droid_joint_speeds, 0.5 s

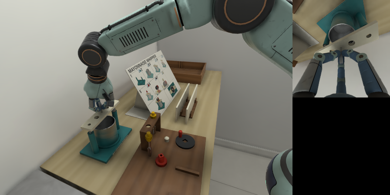R joints -27 41 62 -24 55 -6, 649 246 184, 38 -13 -92, 69 70 18, 2, tips 0 -10 146, 9 4 146, -7 4 145. Torso joints 287. Base. Camera 170 538 498, 56 -68 -48, -79 -61 -6

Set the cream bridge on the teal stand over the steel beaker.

[0.03, 0.08, -0.11, 0.12, 0.07, 0.00, 0.99, 0.000, 0.000, 0.000, -0.002, -0.003, -0.002, 0.000, 0.002, 0.002, 0.000, 0.000, 0.000, 0.000]
